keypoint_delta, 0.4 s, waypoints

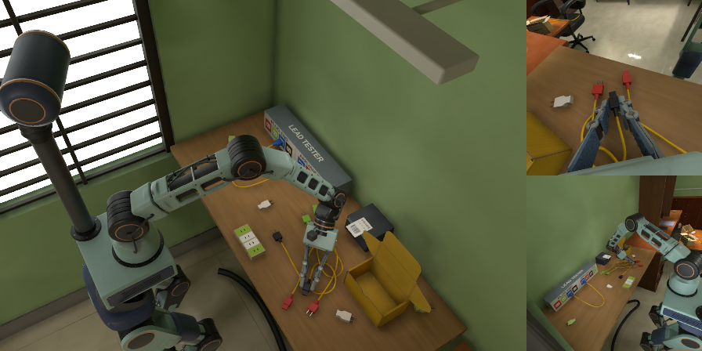R 160 1338 695, -23 75 -63, -94 0 34, 21. Base. Camera 1378, 1 76 64, 100 -1 0

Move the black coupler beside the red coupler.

R500505499481501508519501495
